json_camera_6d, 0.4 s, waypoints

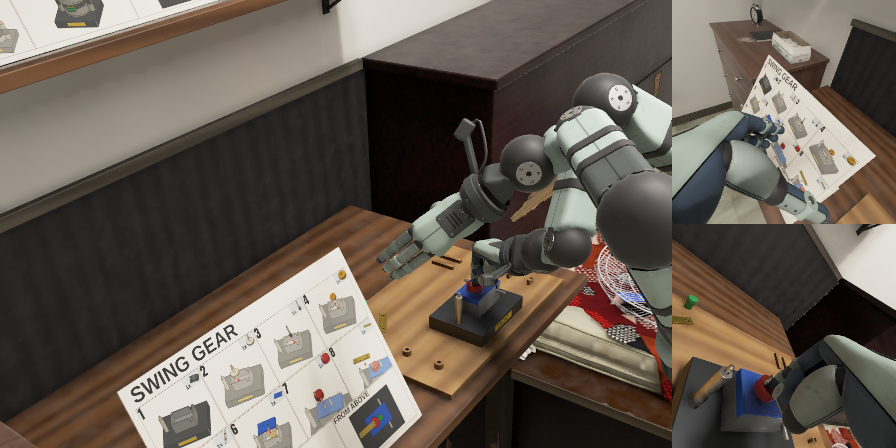R 250 101 1445, -16 70 69, -34 -70 63, 0, tips 18 38 68, 14 42 105, 5 37 63, -8 34 56. L 100 22 1101, -33 30 90, 71 -55 44, 81, tips 13 10 103, 18 -89 104, 3 -89 105, -11 -90 102. Base. Camera 882, -7 -88 -47
{"right": {"position": [0.250, 0.101, 1.445], "rotation": [-0.927, 0.131, -0.350, -0.338, -0.697, 0.632], "gripper": 0.000, "thumb": [0.018, 0.038, 0.068], "index": [0.014, 0.042, 0.105], "middle": [0.005, 0.037, 0.063], "ring": [-0.008, 0.034, 0.056]}, "left": {"position": [0.100, 0.022, 1.101], "rotation": [-0.621, -0.783, 0.033, 0.712, -0.546, 0.442], "gripper": 0.081, "thumb": [0.013, 0.010, 0.103], "index": [0.018, -0.089, 0.104], "middle": [0.003, -0.089, 0.105], "ring": [-0.011, -0.090, 0.102]}, "base": [0.000, 0.000, 0.000]}

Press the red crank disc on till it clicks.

{"right": {"position": [0.253, 0.116, 1.452], "rotation": [-0.927, 0.137, -0.348, -0.342, -0.686, 0.642], "gripper": 0.000, "thumb": [0.018, 0.037, 0.068], "index": [0.015, 0.039, 0.104], "middle": [0.005, 0.036, 0.063], "ring": [-0.008, 0.034, 0.056]}, "left": {"position": [0.099, 0.022, 1.102], "rotation": [-0.623, -0.782, 0.035, 0.711, -0.546, 0.442], "gripper": 0.081, "thumb": [0.013, 0.010, 0.103], "index": [0.018, -0.089, 0.104], "middle": [0.003, -0.089, 0.105], "ring": [-0.011, -0.090, 0.102]}, "base": [0.000, 0.000, 0.000]}
